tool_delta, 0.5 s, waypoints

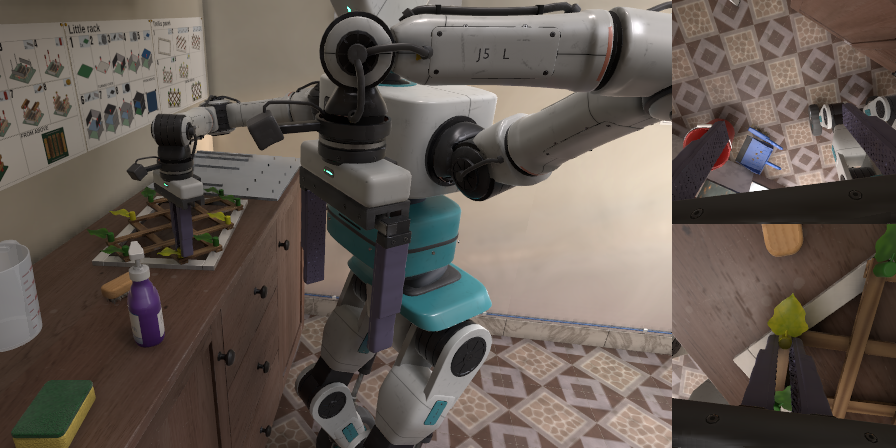R -311 487 899, -1 100 0, -69 0 72, 13. L 19 291 429, 0 100 0, -50 0 86, 128. Base. Camera 529, 2 42 91, 100 -4 0

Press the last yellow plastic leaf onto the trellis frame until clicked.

R499499513500500500487 L500500500 B500500500
